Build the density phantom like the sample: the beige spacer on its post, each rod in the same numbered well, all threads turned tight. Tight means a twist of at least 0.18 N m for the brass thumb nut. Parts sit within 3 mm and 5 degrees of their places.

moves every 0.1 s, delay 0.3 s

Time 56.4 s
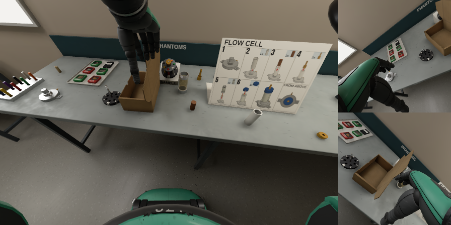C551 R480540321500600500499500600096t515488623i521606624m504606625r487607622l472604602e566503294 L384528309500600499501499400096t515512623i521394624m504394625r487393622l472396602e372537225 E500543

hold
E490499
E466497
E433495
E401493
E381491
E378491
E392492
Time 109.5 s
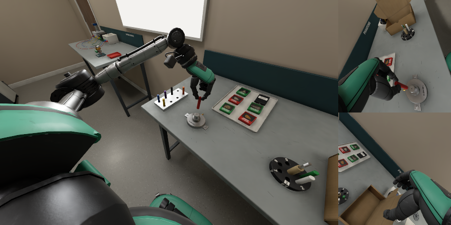C546 R623511257500600500554500584070t515504625i521589626m504589625r488590622l473588609e614522176 L529576335500600500408500538001t515465624i516443625m507455563r490457556l478458551e433549327 E533540

L535500461500513500500
L536500461500513500500e542499501
L536500461500513500500
L535500461500513500500
L535499461500513499500
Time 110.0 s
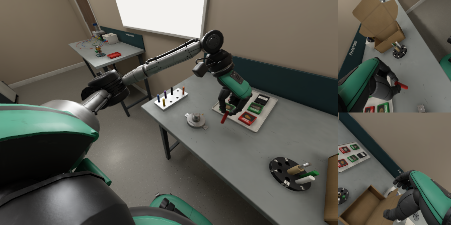C546 R623511257500600500554500584070t515504625i521589626m504589625r488590622l473588609e614522176 L551576312500600500422500562001t515465624i516443625m507455563r490457556l478458551e455551329 E533540

L535499461500513499500
L535500461500513499500
L535500460500513500500e545493482
L534502461500513500500e544492479
L533504464500513499500
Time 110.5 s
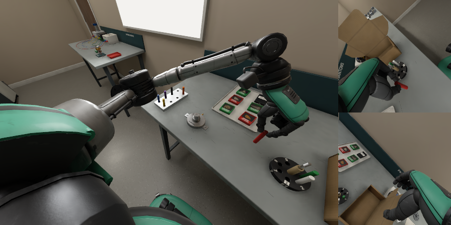C546 R623511257500600500554500584070t515504625i521589626m504589625r488590622l473588609e614522176 L569576293500600500438500578001t515465624i516443625m507455563r490457556l478458551e481550323 E533540

L526513472500511499500
L514526485500508499500
L504532496500505499500e502506496
L500528500500503499500e498502501
L500518501500502499500e498503501
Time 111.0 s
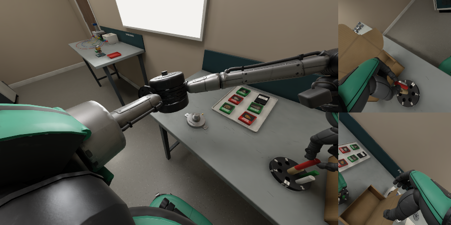C546 R623511257500600500554500584070t515504625i521589626m504589625r488590622l473588609e614522176 L585580275499600500457499590001t515465624i516443625m507455563r490457556l478458551e499549312 E533540

L500508500
L500501500
hold
hold
hold
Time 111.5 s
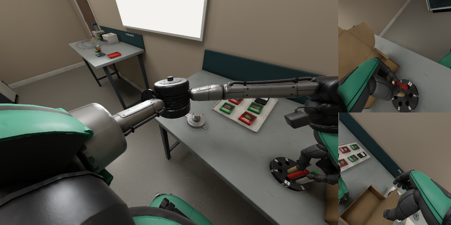C546 R623511257500600500554500584070t515504625i521589626m504589625r488590622l473588609e614522176 L586591274500600500462500592001t515465624i516443625m507455563r490457556l478458551e499550312 E533540

L500505500498500500500
L500511500496500499500
L500513500
L500511500t502491497i502509497
L500507499t500497499i500503499
L500503500t500501500i500499500
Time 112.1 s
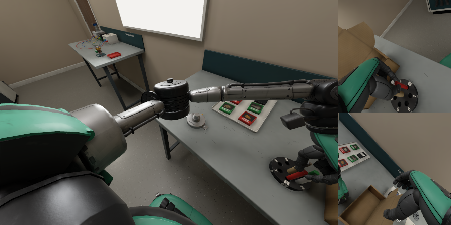C546 R623511257500600500554500584070t515504625i521589626m504589625r488590622l473588609e614522176 L586594274501600497462503592001t515465624i516443625m507455563r490457556l478458551e498553312 E533540

Lt500501500
Lt500502500i500498500
Lt500502500i499498500
Lt500505500i499494500m500500502r500501501l500501501
Lt500504500i499494500r500501502l500500503
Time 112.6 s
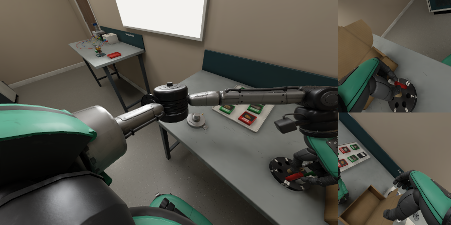C546 R623511257500600500554500584070t515504625i521589626m504589625r488590622l473588609e614522176 L586596274501600497462503592003t515467624i516442626m507455563r490457556l478458551e498554311 E533540

Lm500501507r500502506l500501503
L499496500m500501504r500501504l501502506
L499488499m500502505r500503504
L499479501t500503500i500497500m500501504r500502504l500500503
L495470507500498500500l500500502
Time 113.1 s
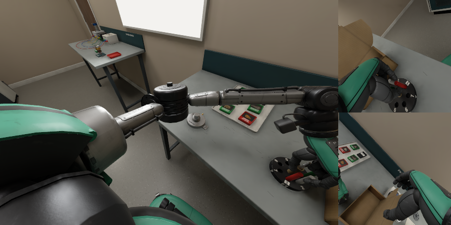C546 R623511257500600500554500584070t515504625i521589626m504589625r488590622l473588609e614522176 L586596274501600497462503592011t515471624i515435626m507456568r490459560l478459554e498554311 E533540

L489469516500495501500m499500502
L480481531500490501500m499499502r500499501e474491521
L473494543500487500500r500499501e461497525
L470499548500486500500r500499501
L470500547500486501500
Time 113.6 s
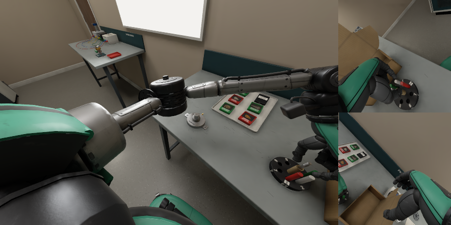C546 R623511257500600500554500584070t515504625i521589626m504589625r488590622l473588609e614522176 L583584279501600497457503590014t515474624i515432626m506458572r490461565l478461559e492549317 E533540

L471500546500486501500m500500501
L471500546500486500500
L471500547500486500500e461497510
L471500547500486501500
L471499547500486501500
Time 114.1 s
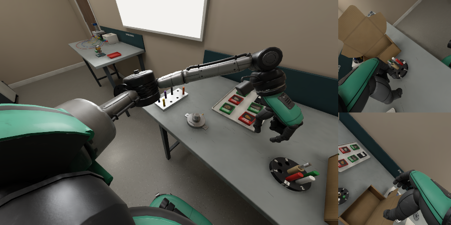C546 R623511257500600500554500584070t515504625i521589626m504589625r488590622l473588609e614522176 L567583305502600498434503575015t515474624i515431626m506457574r490460566l478461559e469551327 E533540

L471499546501486501500
L471500546501486501500
L471500547500486501500e472495500
L471500547500486500500e475494499
L471499547500485500500e477496498
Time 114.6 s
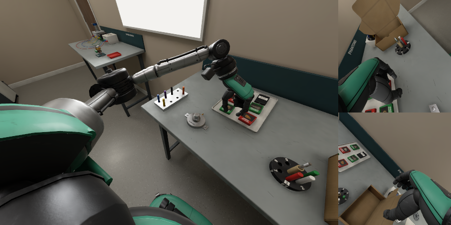C546 R623511257500600500554500584070t515504625i521589626m504589625r488590622l473588609e614522176 L550583330501600499416502555015t515474624i515431626m506457574r490460566l478461559e451549329 E533540

L471500546500485501500e481496498
L471500547501486501500
L471498547501486500500
L471499546500486500500
L471500546500486501500
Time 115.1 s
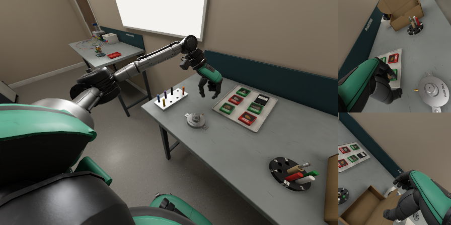C546 R623511257500600500554500584070t515504625i521589626m504589625r488590622l473588609e614522176 L533583359501600499404501527015t515474624i515431626m506457574r490460566l478461559e439547328 E533540

L471501547501486501500
L473504545501485500500
L477509538501486500500e498497500
L487516522501489501500
L495518508501492501500
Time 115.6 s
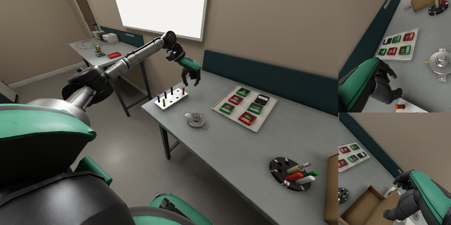C546 R623511257500600500554500584070t515504625i521589626m504589625r488590622l473588609e614522176 L516584384500600499400500500015t515474624i515431626m506457574r490460566l478461559e436546328 E533540

L500512501
hold
hold
L499505499i500502500
L499511500
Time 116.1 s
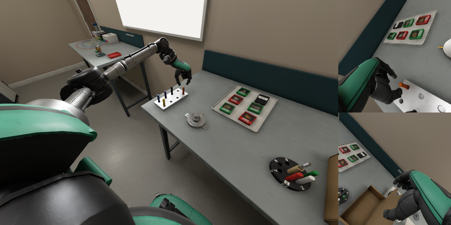C546 R623511257500600500554500584070t515504625i521589626m504589625r488590622l473588609e614522176 L513591390500600500401500488015t515474624i515431626m506457574r490460566l478461559e435547327 E533540

L499513500t501496500i501506499m500499499
L500512500t500499501i500503500m500499500
L500507500t500499500i500502499
Lt500495499i500506499m500500499r500500499l501500499
Lt500498500i500502500m500500501r500500501l501500500
